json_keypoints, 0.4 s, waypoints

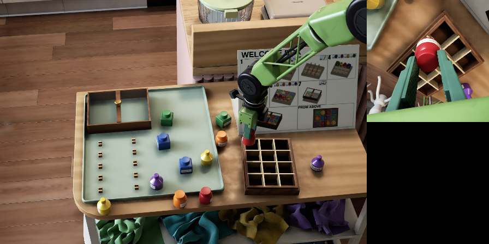R 720 -114 123, 0 0 -100, -3 -100 0, 30. Base. Camera 333 1046 1436, 33 -61 -72, -88 -48 0
{"arm": {"points": [719.5, -113.0, 242.8, 720.7, -88.6, 122.7, 719.2, -138.5, 122.9]}, "base": [0.0, 0.0, 0.000]}

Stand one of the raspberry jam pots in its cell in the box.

{"arm": {"points": [694.1, -104.7, 231.5, 694.1, -95.0, 111.4, 693.5, -115.0, 111.5]}, "base": [0.1, 0.1, 0.000]}
